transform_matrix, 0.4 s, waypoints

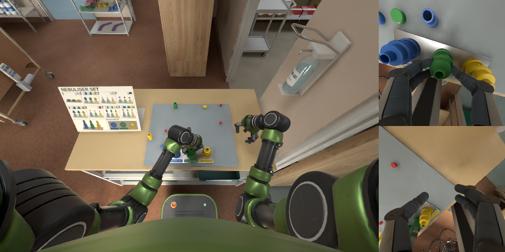R 454 -289 988, 1 0 -100, -72 -70 -1, 51, tips 0 -35 145, 12 33 146, -12 33 147. L 401 -14 908, 1 6 -100, 19 -98 -5, 30, tips 0 23 144, 12 -25 146, -12 -24 146. Base. Head 0 60. Camera 98 -1 1712, 50 0 -87, 0 -100 0
right matrix: 0.696 -0.718 0.006 0.454 -0.718 -0.696 0.003 -0.289 0.002 -0.006 -1.000 0.988; gripper: 0.051; thumb: 0.000 -0.035 0.145; index: 0.012 0.033 0.146; middle: -0.012 0.033 0.147
left matrix: 0.981 0.191 0.012 0.401 0.191 -0.980 0.056 -0.014 0.022 -0.052 -0.998 0.908; gripper: 0.030; thumb: 0.000 0.023 0.144; index: 0.012 -0.025 0.146; middle: -0.012 -0.024 0.146
base: 0.000 0.000 0.000
head: 0.000 1.050

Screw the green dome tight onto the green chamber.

right matrix: 0.697 -0.717 0.005 0.455 -0.717 -0.697 0.003 -0.289 0.002 -0.006 -1.000 0.988; index: 0.012 0.032 0.146
left matrix: 0.806 -0.590 0.049 0.398 -0.592 -0.805 0.035 -0.013 0.019 -0.057 -0.998 0.903; gripper: 0.015; thumb: 0.000 0.000 0.134; index: 0.012 -0.005 0.139; middle: -0.012 -0.004 0.139
head: -0.002 1.050
